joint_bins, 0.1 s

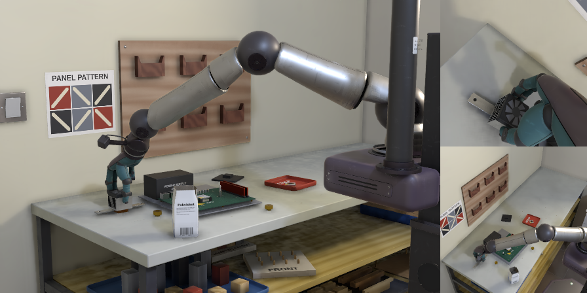R joints -56 69 -26 56 -6 31 54, 619 448 42, 0 0 -100, 100 4 0, 42, tips 15 18 124, 23 75 125, 7 76 125, -10 40 63, -21 40 56. Torso joints 726. Base. Camera -819 1132 445, 81 -57 -17, -58 -82 0

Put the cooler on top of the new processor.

128 126 128 129 128 129 127 73 128 128 128 128 128 128 128 128 128 128 128 128 128 129 128 128 128 128 128
